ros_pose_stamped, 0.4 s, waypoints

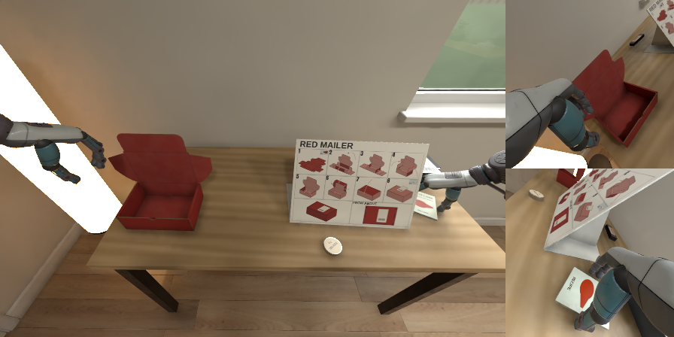R 682 -663 799, 1 1 -100, 50 86 1, 99, tips 21 -2 153, 30 117 155, 6 118 154. L 602 456 1045, 1 -1 -100, -91 42 -1, 43, tips 21 -26 153, 30 -89 154, 6 -90 154. Base. Head 0 43. Camera 214 0 1411, 73 0 -68, 0 -100 0
right_pose: {position: {x: 0.6822, y: -0.6631, z: 0.7991}, orientation: {x: 0.261, y: 0.965, z: 0.005, w: 0.004}}
right_gripper: {position: 0.0992}
right_thumb: {thumb_x: 0.0212, thumb_y: -0.0022, thumb_z: 0.1531}
right_index: {index_x: 0.0303, index_y: 0.1170, index_z: 0.1546}
right_middle: {middle_x: 0.0057, middle_y: 0.1178, middle_z: 0.1541}
left_pose: {position: {x: 0.6024, y: 0.4563, z: 1.0452}, orientation: {x: -0.538, y: 0.843, z: -0.004, w: 0.002}}
left_gripper: {position: 0.0432}
left_thumb: {thumb_x: 0.0213, thumb_y: -0.0261, thumb_z: 0.1530}
left_index: {index_x: 0.0298, index_y: -0.0895, index_z: 0.1545}
left_middle: {middle_x: 0.0058, middle_y: -0.0899, middle_z: 0.1542}
base: {forward: 0.0000, left: 0.0000, turn_left: 0.000}
head: {pan: 0.000, tilt: 0.751}

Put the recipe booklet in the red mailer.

right_pose: {position: {x: 0.6820, y: -0.6642, z: 0.8023}, orientation: {x: 0.261, y: 0.965, z: 0.004, w: 0.004}}
right_gripper: {position: 0.0896}
right_thumb: {thumb_x: 0.0213, thumb_y: 0.0039, thumb_z: 0.1531}
right_index: {index_x: 0.0303, index_y: 0.1110, index_z: 0.1546}
right_middle: {middle_x: 0.0057, middle_y: 0.1119, middle_z: 0.1543}
left_pose: {position: {x: 0.6023, y: 0.4565, z: 1.0453}, orientation: {x: -0.538, y: 0.843, z: -0.004, w: 0.002}}
left_gripper: {position: 0.0437}
left_thumb: {thumb_x: 0.0215, thumb_y: -0.0267, thumb_z: 0.1530}
left_index: {index_x: 0.0298, index_y: -0.0898, index_z: 0.1545}
base: {forward: -0.0007, left: 0.0004, turn_left: 0.000}
head: {pan: 0.001, tilt: 0.752}
